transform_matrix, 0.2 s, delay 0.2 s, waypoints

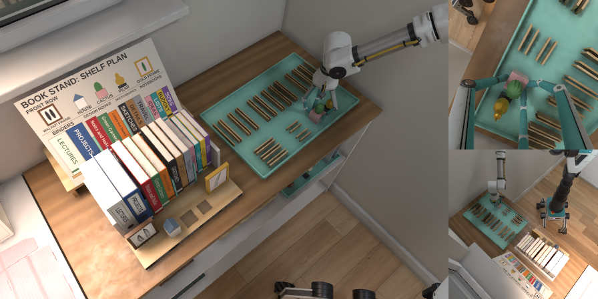R 257 -688 42, 0 0 -100, 77 -64 0, 32, tips 0 -43 200, 10 7 200, -10 7 200. Base. Camera 456 120 1007, 9 -51 -85, -99 -17 0
matrix: 0.637 0.771 0.005 0.257 0.771 -0.637 0.001 -0.688 0.004 0.003 -1.000 0.042; gripper: 0.032; thumb: 0.000 -0.043 0.200; index: 0.010 0.007 0.200; middle: -0.010 0.007 0.200
base: 0.000 0.000 0.000

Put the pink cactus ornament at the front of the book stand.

matrix: 0.644 0.765 0.006 0.257 0.765 -0.644 0.000 -0.688 0.003 0.005 -1.000 0.045; gripper: 0.017; thumb: 0.000 -0.027 0.198; index: 0.002 -0.005 0.196; middle: -0.004 -0.004 0.196
